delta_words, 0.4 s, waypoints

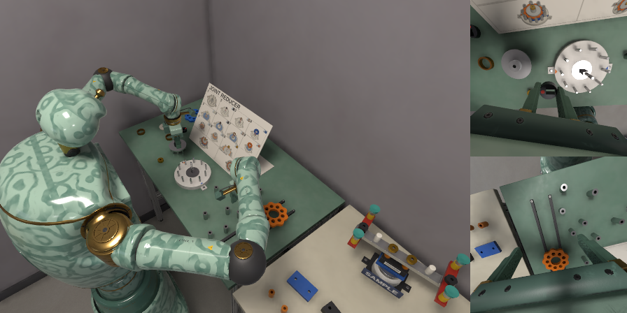R 28 839 572, 0 100 0, -59 0 81, 110. L -256 872 954, 0 100 0, 34 0 -94, 31. Base. Camera 1002, 0 71 71, 100 0 0

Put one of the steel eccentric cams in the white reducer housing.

R right 0 L right 13 down 2 near 17 cw 37 close 31 B500500501
